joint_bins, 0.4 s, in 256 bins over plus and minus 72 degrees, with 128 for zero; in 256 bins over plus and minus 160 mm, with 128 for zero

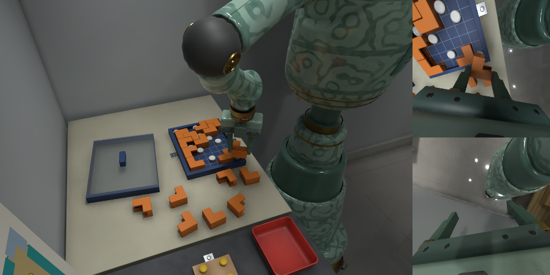R joints -2 60 -54 120 68 -87 80, 131 -282 784, -26 4 -96, 3 100 3, 110. L joints 25 80 -94 133 40 -64 -148, 130 328 831, -1 -1 -100, -88 -47 1, 45. Torso joints 423. Base. Camera -202 898 1410, 48 -60 -64, -78 -63 0

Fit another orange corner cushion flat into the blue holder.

128 128 128 127 128 128 128 255 139 125 119 126 131 126 91 101 130 128 128 128
